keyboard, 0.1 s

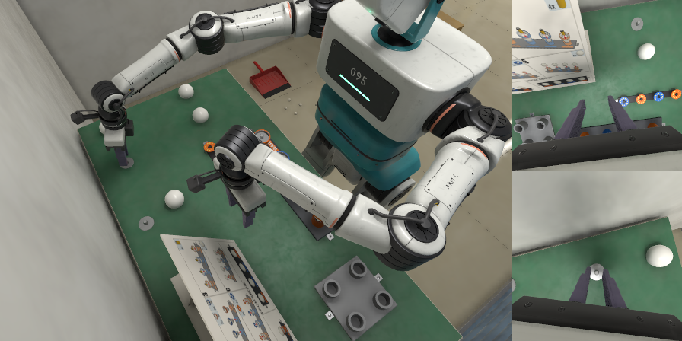R -406 814 558, -19 98 -3, -17 0 99, 27. L -27 686 316, 0 100 0, -54 -1 84, 54. Base. Camera 848, 1 85 53, 100 -1 0

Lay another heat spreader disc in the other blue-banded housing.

R> f4 L> d5 f4 s7
